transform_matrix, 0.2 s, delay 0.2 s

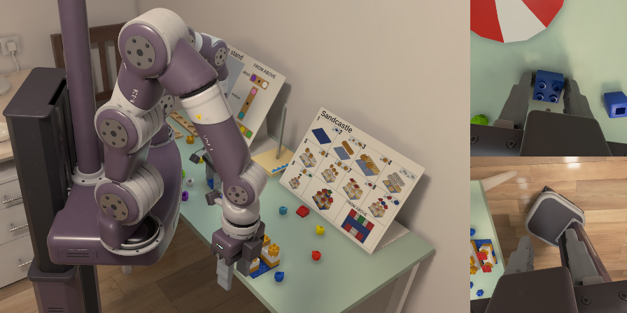R 268 -281 321, -1 0 -100, -72 -69 1, 42. L 246 415 19, 1 1 -100, 48 -88 0, 42. Base. Camera 189 -956 1057, 7 83 -56, 100 -4 7
right matrix: 0.691 -0.722 -0.010 0.268 -0.722 -0.691 -0.001 -0.281 -0.006 0.008 -1.000 0.321; gripper: 0.042
left matrix: 0.875 0.483 0.005 0.246 0.483 -0.875 0.006 0.415 0.008 -0.003 -1.000 0.019; gripper: 0.042
base: 0.000 0.000 0.000

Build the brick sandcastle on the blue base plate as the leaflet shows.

right matrix: 0.691 -0.722 -0.011 0.268 -0.722 -0.691 0.000 -0.281 -0.007 0.008 -1.000 0.321
left matrix: 0.875 0.483 0.005 0.246 0.483 -0.875 0.006 0.415 0.007 -0.003 -1.000 0.021; gripper: 0.000
base: 0.000 0.000 -0.001
